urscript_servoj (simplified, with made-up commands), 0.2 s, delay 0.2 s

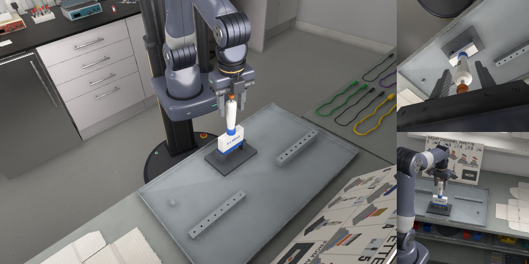R joints 0 20 87 0 73 3, 471 0 206, 0 0 -100, 4 100 0, 50. Torso joints 429. Base. Camera 990 -292 669, -69 25 -68, 41 91 -8
servoj([-0.0001, 0.3541, 1.5143, -0.0042, 1.2746, 0.0458])
rq_move(140)
set_torso([0.429])
set_base([0.000, 0.000, 0.0000])

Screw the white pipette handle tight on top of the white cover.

servoj([-0.0011, 0.3314, 1.4641, -0.0042, 1.3473, 0.0460])
